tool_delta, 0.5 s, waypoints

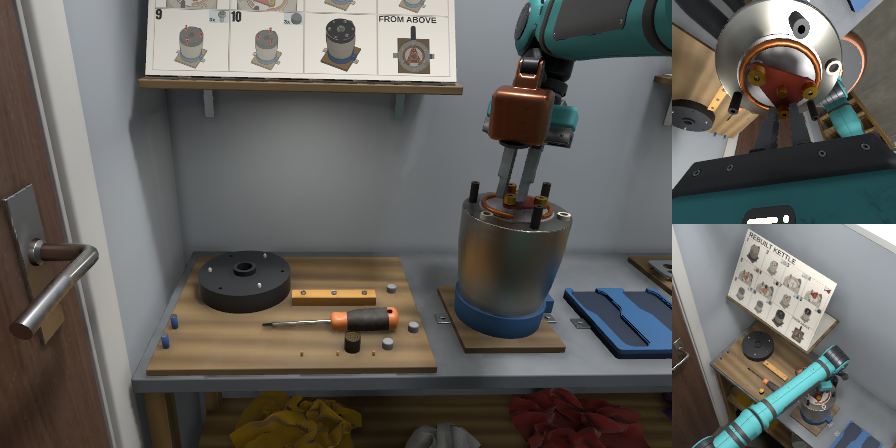R 251 224 631, -18 94 -29, 85 0 -53, 16. Base. Camera 451, 1 41 91, 100 -3 0

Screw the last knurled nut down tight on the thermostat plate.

R498503501538500606492 B500500500
